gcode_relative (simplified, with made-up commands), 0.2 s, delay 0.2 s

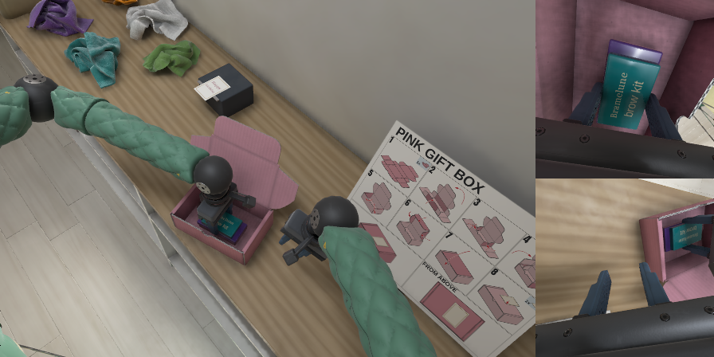R 686 -271 148, -5 37 -93, -14 92 38, 40. L 671 -51 42, 0 0 -100, -99 -16 0, 57. Base. Camera 310 -502 1037, 45 36 -82, 63 -78 0

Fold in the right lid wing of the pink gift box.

T2 G91 G1 X-0.1 Y0.4 Z-0.6 A0.0 B0.0 C0.0 S70.2
